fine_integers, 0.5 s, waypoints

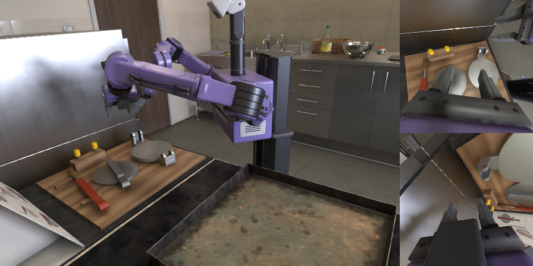R 501 35 187, 61 -19 -77, -26 87 -42, 47. L 534 226 223, 20 -63 -75, -96 -29 -1, 57. Base. Camera 422 1120 489, -15 -91 -39, -98 19 -6
50065,3474,18723,-5107,24475,-4396,4699,53418,22642,22333,20864,-15584,7962,5700,0,0,0

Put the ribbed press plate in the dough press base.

63549,12611,11049,-958,20361,478,4699,57432,26739,6717,24042,-16342,4403,5700,-1,0,-5
